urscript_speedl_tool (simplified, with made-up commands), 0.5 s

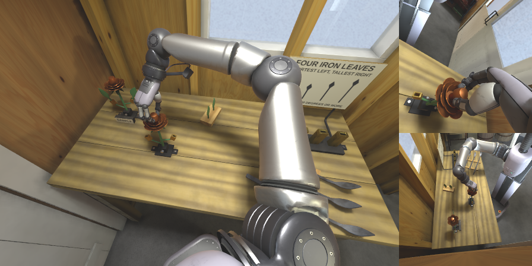R -141 380 355, 0 100 1, -55 1 -84, 16, tips 13 25 104, 20 54 105, 6 54 105, -8 34 51. Base. Head -31 53. Camera 1443, 0 80 61, 100 0 0

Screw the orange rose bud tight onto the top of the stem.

speedl(in_tool([0.001, 0.002, 0.001, 0.01, 0.01, 1.94]), a=5)
rq_move(250)
set_thumb([0.001, -0.004, 0.003])
set_index([-0.001, 0.001, 0.002])
set_middle([-0.001, 0.002, 0.003])
set_ring([0.000, 0.001, -0.004])
set_base([0.000, 0.000, 0.000])
set_head([0.00, 0.00])
